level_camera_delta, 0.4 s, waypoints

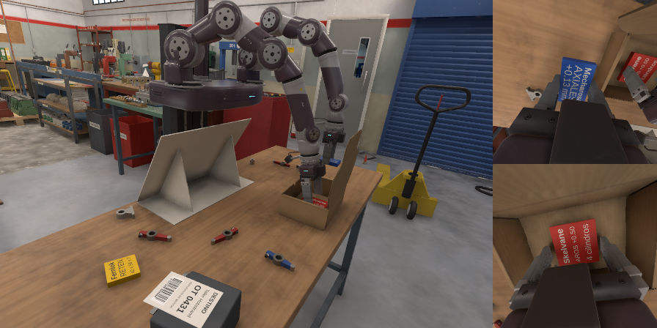R 268 417 812, 22 97 -13, -54 0 -84, 94. L 356 335 988, 1 100 -1, -52 0 -85, 54. Base. Camera 463, 3 36 93, 100 -7 0

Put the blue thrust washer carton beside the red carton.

R469435478505503502496 L458502429500501500490 B500500500
